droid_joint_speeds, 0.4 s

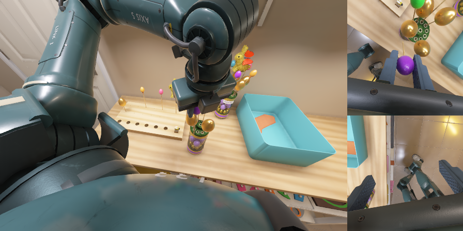R joints 154 57 -132 89 -59 106 -111, 409 -378 484, -1 0 -100, -70 -72 1, 110. L joints 125 38 -93 135 -74 95 -33, 315 137 378, 31 15 -94, 77 -62 15, 25. Torso joints 429. Base. Head 37 46. Camera 94 48 599, 56 42 -72, 60 -80 0

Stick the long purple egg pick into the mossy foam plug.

[0.00, 0.00, 0.00, 0.00, 0.00, 0.00, 0.00, 0.00, -0.05, -0.03, -0.04, 0.00, -0.12, -0.03, -0.02, 0.80, 0.000, 0.000, 0.000, 0.000, 0.00, 0.00]
